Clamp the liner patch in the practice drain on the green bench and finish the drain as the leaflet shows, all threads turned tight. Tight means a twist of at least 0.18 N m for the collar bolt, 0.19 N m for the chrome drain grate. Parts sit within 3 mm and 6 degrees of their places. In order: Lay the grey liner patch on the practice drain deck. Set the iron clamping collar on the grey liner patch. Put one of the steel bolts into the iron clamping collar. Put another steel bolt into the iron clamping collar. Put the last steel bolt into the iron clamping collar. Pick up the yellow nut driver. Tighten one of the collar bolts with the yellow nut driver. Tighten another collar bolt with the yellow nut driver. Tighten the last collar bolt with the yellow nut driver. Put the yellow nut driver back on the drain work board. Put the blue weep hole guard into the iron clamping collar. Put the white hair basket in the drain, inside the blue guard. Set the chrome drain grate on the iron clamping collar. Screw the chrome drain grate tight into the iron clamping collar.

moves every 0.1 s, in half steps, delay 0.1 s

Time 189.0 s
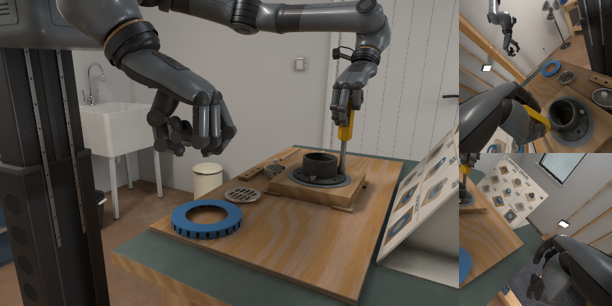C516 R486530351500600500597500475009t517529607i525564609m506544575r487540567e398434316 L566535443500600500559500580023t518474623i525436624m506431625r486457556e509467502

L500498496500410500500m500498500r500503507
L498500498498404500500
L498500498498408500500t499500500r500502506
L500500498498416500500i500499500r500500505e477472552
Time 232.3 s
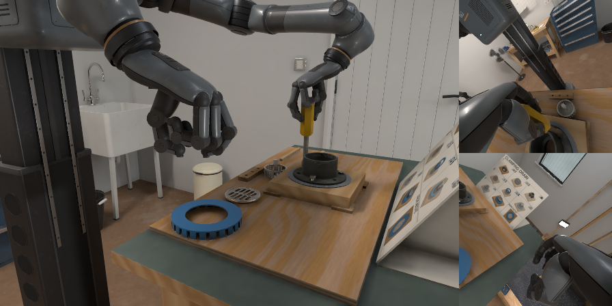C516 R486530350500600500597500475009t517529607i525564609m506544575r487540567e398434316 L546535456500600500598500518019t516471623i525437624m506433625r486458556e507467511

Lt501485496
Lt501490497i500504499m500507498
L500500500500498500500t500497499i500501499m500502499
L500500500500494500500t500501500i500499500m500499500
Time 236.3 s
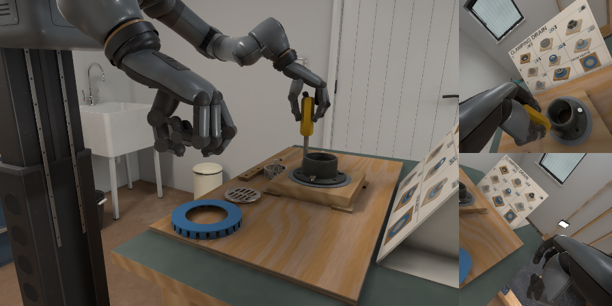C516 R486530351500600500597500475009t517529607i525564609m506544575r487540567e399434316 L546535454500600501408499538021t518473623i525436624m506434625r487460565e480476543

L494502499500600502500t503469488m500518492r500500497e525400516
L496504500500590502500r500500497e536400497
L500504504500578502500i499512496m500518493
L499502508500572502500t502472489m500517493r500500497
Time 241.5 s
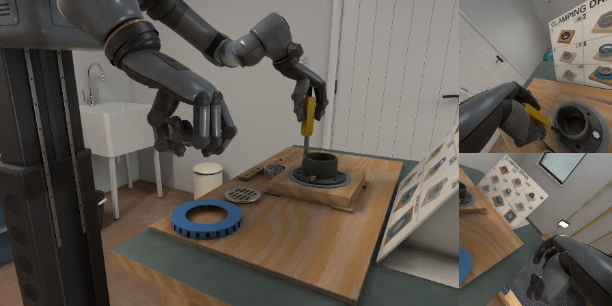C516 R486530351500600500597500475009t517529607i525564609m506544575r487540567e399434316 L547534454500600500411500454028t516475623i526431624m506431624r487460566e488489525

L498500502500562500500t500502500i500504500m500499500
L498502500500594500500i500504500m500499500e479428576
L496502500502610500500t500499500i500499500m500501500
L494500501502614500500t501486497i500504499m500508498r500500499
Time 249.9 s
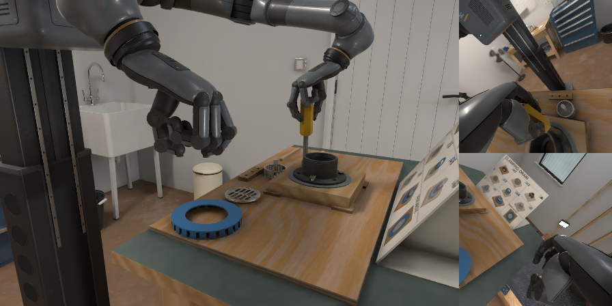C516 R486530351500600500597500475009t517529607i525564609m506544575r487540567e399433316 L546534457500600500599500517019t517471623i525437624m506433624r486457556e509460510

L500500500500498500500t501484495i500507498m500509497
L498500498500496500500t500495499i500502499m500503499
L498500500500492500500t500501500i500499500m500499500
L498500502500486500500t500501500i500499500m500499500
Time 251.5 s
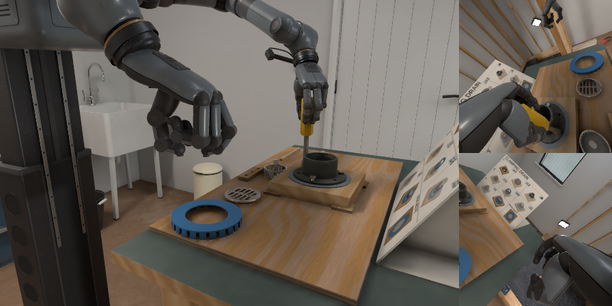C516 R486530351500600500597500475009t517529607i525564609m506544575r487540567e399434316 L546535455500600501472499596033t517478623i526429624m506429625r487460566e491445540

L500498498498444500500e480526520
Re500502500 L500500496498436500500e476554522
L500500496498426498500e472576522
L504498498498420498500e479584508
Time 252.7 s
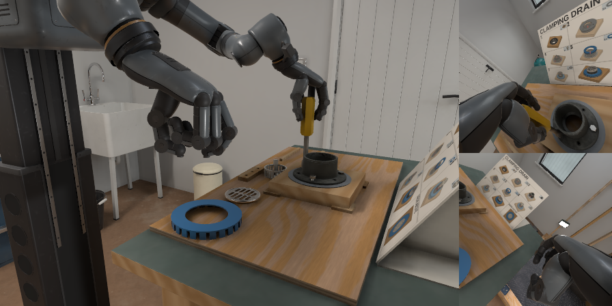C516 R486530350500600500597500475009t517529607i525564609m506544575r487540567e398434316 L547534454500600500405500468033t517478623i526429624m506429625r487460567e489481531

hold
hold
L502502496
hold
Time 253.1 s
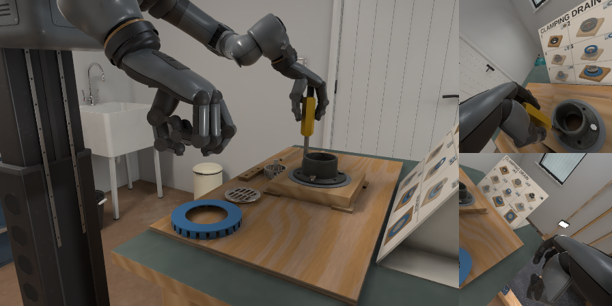C516 R486530351500600500597500475009t517529607i525564609m506544575r487540567e398434316 L547534454500600500405500468033t517478623i526429624m506429625r487460567e490481530

hold
hold
hold
Lt500495500i500503500m500506499
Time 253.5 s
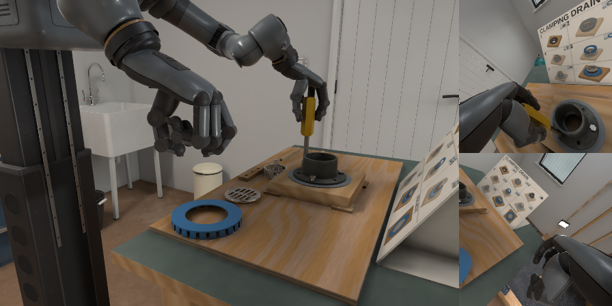C516 R486530351500600500597500475009t517529607i525564609m506544575r487540567e398434316 L547534454500600500405500468033t517478623i526429624m506429625r487460567e490482530

L500500500500504500500t500490500i499509500m500506499
L498500500500514500500t500496500i499506500m500505500e499484512
L498500500500528500500t500502500m500499500
L498502500500560500500t501494498m500503499r500500499
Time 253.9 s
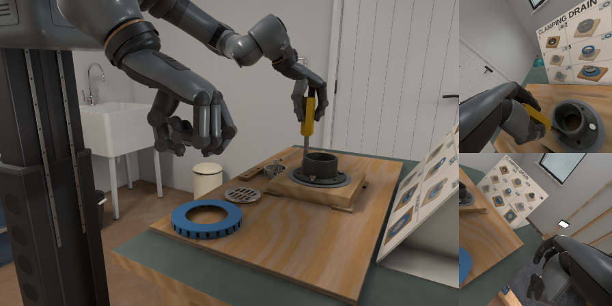C516 R486530351500600500597500475009t517529607i525564609m506544575r487540567e398434316 L547534454500600500404500472024t517474624i525434625m506433625r487460567e489480531

L496502502502590500500t502480495i499507498m500508497r500500497
L494500503502604500500t503471490i499512496m500514495e477414558
L496500504500604500500t503470488i499514495m500517493r500500497
L496502504500596500500r500500497
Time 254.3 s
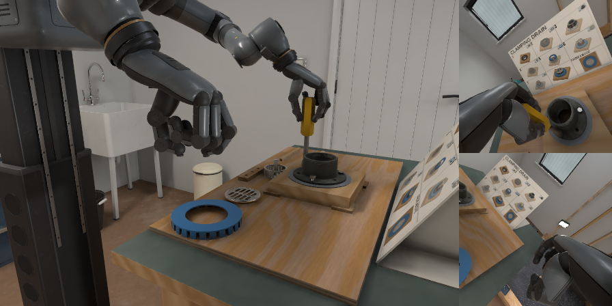C516 R486530351500600500597500475009t517529607i525564609m506544575r487540567e399434316 L546535454500600501404499529020t518471623i525436624m506433624r487460564e486468541

L496502502500586500500t502471489i499515495m500518493r500500497e508432505
L498502504500578502500t502472489r500500497
L499502506500570502500t502473489i499514495r500500497
L499502506500566502500t502474490i499512496m500516494
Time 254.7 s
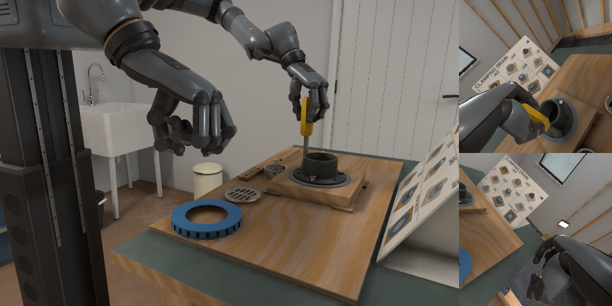C516 R486530351500600500597500475009t517529607i525564609m506544575r487540567e399434316 L545534455500600501441500581019t517470623i525437624m506433624r487460561e486453544

L500502504500562502500t501476491r500499498
L498502500500540502500t501477492i499511497m500515495r500499498
hold
Lt501478492r500499499
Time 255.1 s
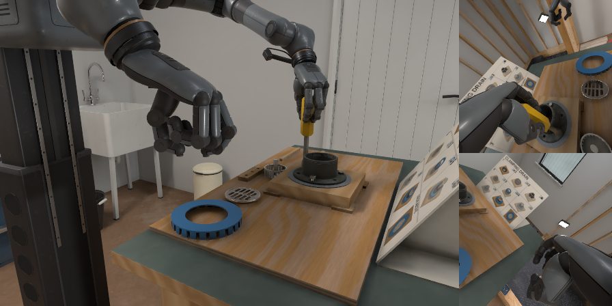C516 R486530351500600500597500475009t517529607i525564609m506544575r487540567e399434316 L546534455500600500477500597019t518470623i525436624m506433624r487459558e490450541

Lt501479493i499510497m500514495
L498502500t500484495i499507498m500511496
Lt500494499i500503499m500504499
L498502500500496500500t500501500i500499500m500499500r500501500
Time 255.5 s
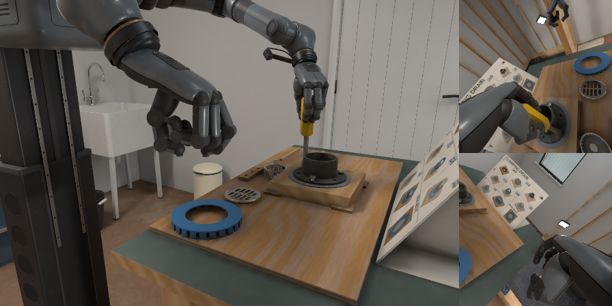C516 R486530351500600500597500475009t517529607i525564609m506544575r487540567e399434316 L546534455500600500478500598020t517471623i525436624m506433625r487458557e490450541

L498502500500492500500
L500502500502486500500t500501500i500498500m500498500
L500502500502472500500t500502500i500497500m500498500
L500500498500458500500t500505500i501495500m500495500r500500502
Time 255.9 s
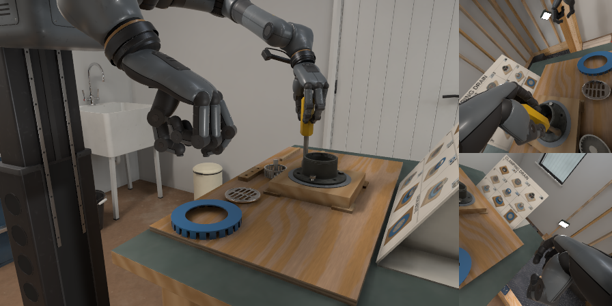C516 R486530351500600500597500475009t517529607i525564609m506544575r487540567e399434316 L546535455500600501470499595024t517473623i525434624m506431625r487459557e489450541

Re500500500 L500500496498446498500i500495500r500501505e480522516
L500498496498436498500m500498500r500501506e474556518
L500498496498430500500m500501500r500501506e470578515
L504496498498418498500r500500505
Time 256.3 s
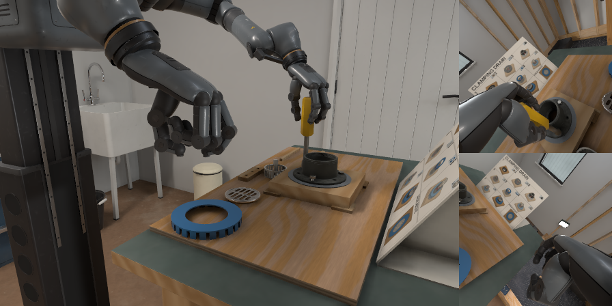C516 R486530351500600500597500475009t517529607i525564609m506544575r487540567e399434316 L545535454500600501434499575033t517478623i526429624m506427625r487460562e486455544

L506498499498406498500
L506498497498402498500
L504498496498412500500
L502496498500446500500
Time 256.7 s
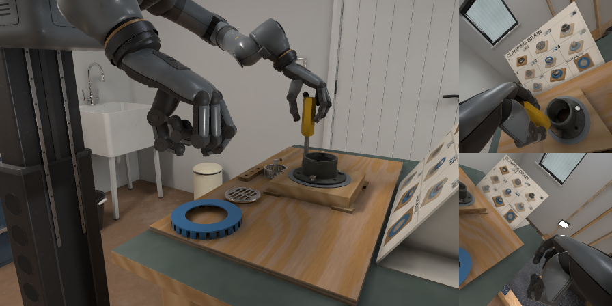C516 R486530351500600500597500475009t517529607i525564609m506544575r487540567e399434316 L546535454500600499401500512032t517478623i526429624m506428625r487460566e484476539

L502498500502480498500
hold
L500500502500500500500
Li500499500m500501499
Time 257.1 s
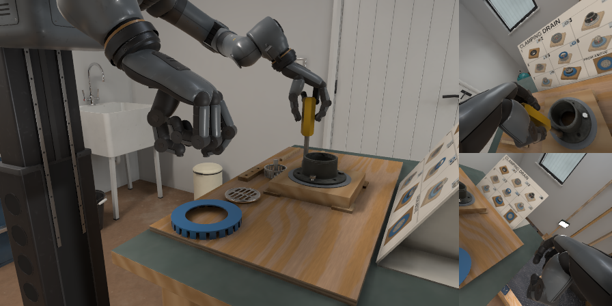C516 R486530351500600500597500475009t517529607i525564609m506544575r487540567e399434316 L546534454501600500400501503032t517478623i526429624m506428625r487460566e485478538

Lt499494500i500505500m500507499
L500500498t499489500i499510500m500511500
L500500498500502500500t500495499i500501500m500502500
L498500500500506500500t502485496i500505499m500506498r500499498
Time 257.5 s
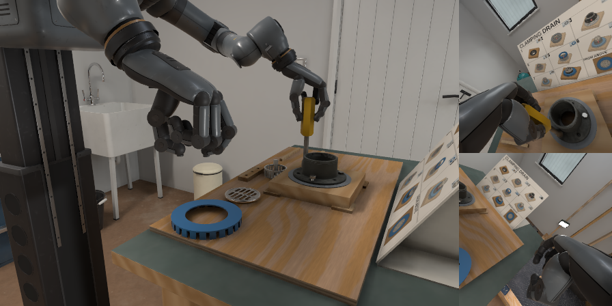C516 R486530351500600500597500475009t517529607i525564609m506544575r487540567e399434316 L546534454500600500400500504023t516474624i525434625m506433625r487460566e485478538

L498502502500516500500t503473490i499510496m500511494r500500497
L498500502500528500500t503470488i499514495m500515493
L498500502502552500500t503472489m500516493r500500497
L496502502502582500500t503471489i499515496m500518493r500500497
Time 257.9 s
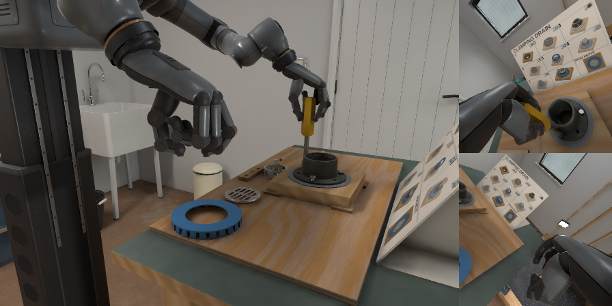C516 R486530351500600500597500475009t517529607i525564609m506544575r487540567e399434316 L546535454500600500403500526019t518470623i525435624m506433624r487460563e483473541

L496502502502594500500t502472489m500517493e499418528
L496502502500588502500r500500497
L496504502500582502500e518426500
L498504504500576502500t498472488r500499497
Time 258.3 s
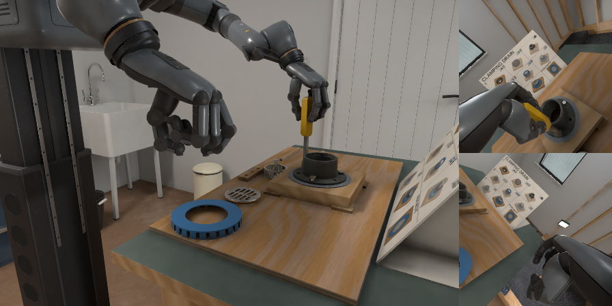C516 R486530351500600500597500475009t517529607i525564609m506544575r487540567e399434316 L545534455500600500438500579018t522470623i525435624m506434624r487460560e485457545

L497504506502570502500
L496504504502570502500t495472489i499514495r500499498
L496504504502576502500
L496502504500584502500
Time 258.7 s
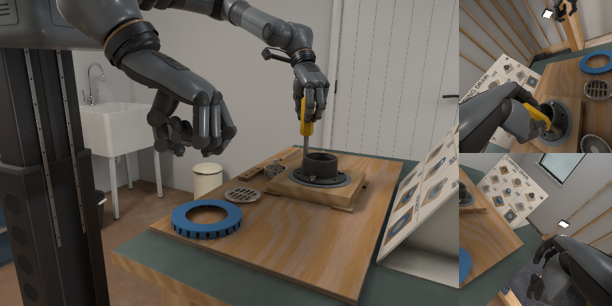C516 R486530351500600500597500475009t517529607i525564609m506544575r487540567e399434316 L546534455501600501484499599018t523469623i525435624m506434624r487459557e490453541

L496502504498572502500t493472488r500498499
L494502501500540502500
Lt491473488m500516493
L494502501502506502500
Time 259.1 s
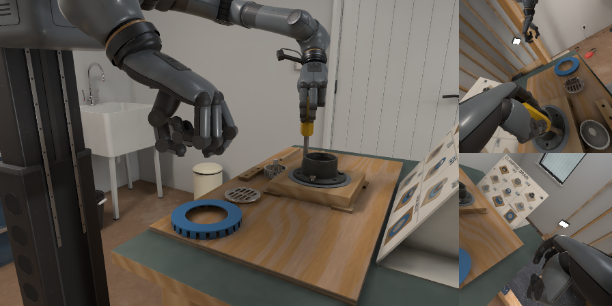C516 R486530351500600500597500475009t517529607i525564609m506544575r487540567e399434316 L546534456501600500515500599018t524469623i525435624m506433624r486457556e493457537

Lt490473488
hold
L498502502500512500500
L498502502500526500500t489473488
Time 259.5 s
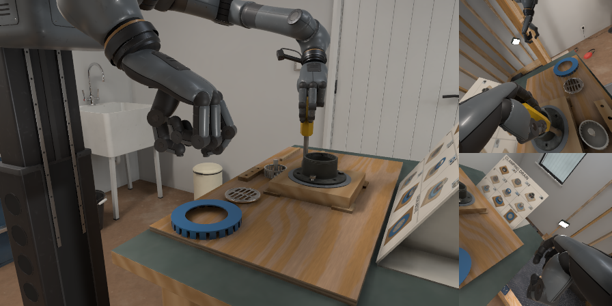C516 R486530351500600500597500475009t517529607i525564609m506544575r487540567e399434316 L546534456500600500515500599018t523469623i525435624m506433624r486457556e493457537

L498502502502542500500
L500500502502558500500
L502500502502568500500
L502500502502572500500t487473488
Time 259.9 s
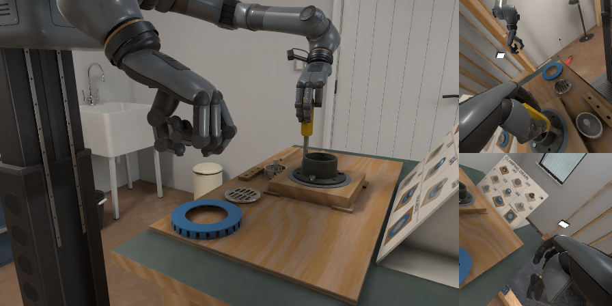C516 R486530351500600500597500475009t517529607i525564609m506544575r487540567e399434316 L546535456500600500545500589017t521468622i525437624m506432624r486457556e496461533

L506500501500558498500t490476489i500506498m500521491
L508500497498532496500
Lt499477489i499507497m500518493
hold
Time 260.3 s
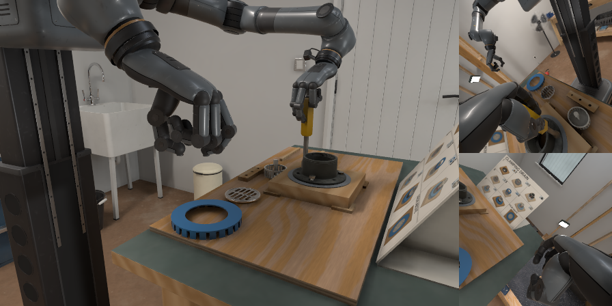C516 R486530351500600500597500475009t517529607i525564609m506544575r487540567e399434316 L546535457498600500571501571010t523463621i525441622m506431625r486457555e501465524

L504498496499502494500
Lt498481492i500506498m500516494r500501502
Lt496493498i500499500m500509497r500503503
Lt494509502i501491502m500501499r500502506
L506500497501498494500t493516503i501488502m500497500r500501510
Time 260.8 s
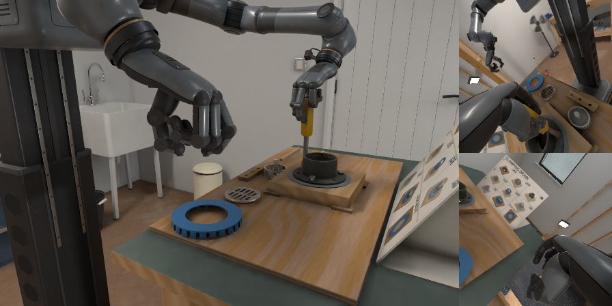C516 R486530351500600500597500475009t517529607i525564609m506544575r487540567e399434316 L546535456498600500572501570010t525462621i525440622m506431625r487459556e501465523

L504500496500494496500t492517503i501489502r500500510
L502500498498490498500t491514501i500495501r500500508
L500500502498480498500t497505500
L498500502500466498500t499500500r500500501e485482531
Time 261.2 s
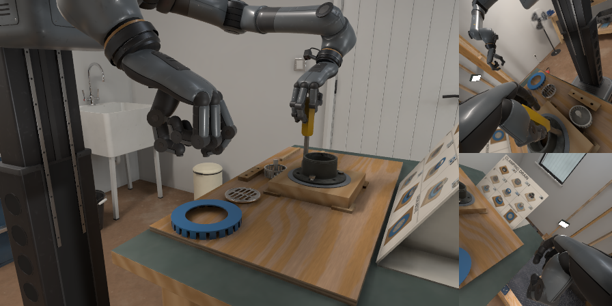C516 R486530351500600500597500475009t517529607i525564609m506544575r487540567e398434316 L547535456500600500568500574035t516480624i526428625m506428625r487460567e500465525

L496500500500444500500t501498500r500500499
L494500495500416500500t501498500
L494500495500404500500
L496498498498410500500
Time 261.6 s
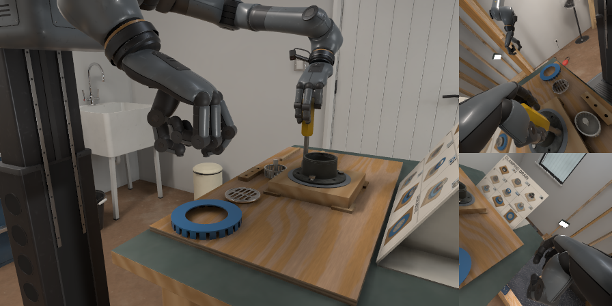C516 R486530351500600500597500475009t517529607i525564609m506544575r487540567e398434316 L546535456500600501525499597034t516479624i526428625m506428625r487460567e493458536

L498500498498418498500
L500502496500422498500
L501500494498428500500e474496524
L501500494496432500500e472528522
